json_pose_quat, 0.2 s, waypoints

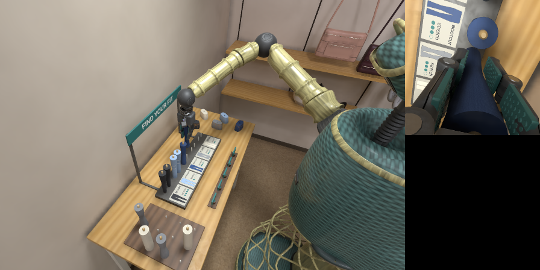R 738 -200 209, 0 0 -100, 100 -8 0, 24. Camera 413 579 963, 21 -71 -67, -95 -32 4
{"arm": {"position": [0.738, -0.200, 0.209], "rotation": [0.000, 0.734, 0.679, 0.003], "gripper": 0.024}}

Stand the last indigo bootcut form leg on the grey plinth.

{"arm": {"position": [0.737, -0.201, 0.194], "rotation": [-0.012, 0.734, 0.679, 0.017], "gripper": 0.014}}
